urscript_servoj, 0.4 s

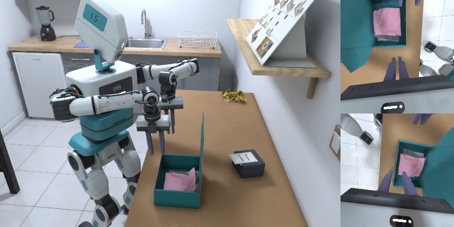R joints 110 26 -99 85 109 -87 -68, 508 -96 994, 4 9 -100, 82 57 9, 36. L joints 105 25 -87 101 100 -95 28, 439 68 993, 10 0 -100, -75 -66 -7, 10. Torso joints 311. Base. Camera 1168 -776 1673, -58 67 -47, 75 66 0
servoj([1.9284, 0.4618, -1.7224, 1.4793, 1.9025, -1.5137, -1.1863]) # right
rq_move(184) # right
servoj([1.8364, 0.4377, -1.5218, 1.7625, 1.7436, -1.6575, 0.4805]) # left
rq_move(235) # left
set_torso([0.311])
set_base([0.000, 0.000, 0.0000])

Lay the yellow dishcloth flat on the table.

servoj([1.9751, 0.4889, -1.7173, 1.6519, 1.9309, -1.5434, -1.0450]) # right
servoj([1.8405, 0.5954, -1.5055, 1.9298, 1.7881, -1.6783, 0.6175]) # left
set_base([0.000, 0.000, -0.0003])
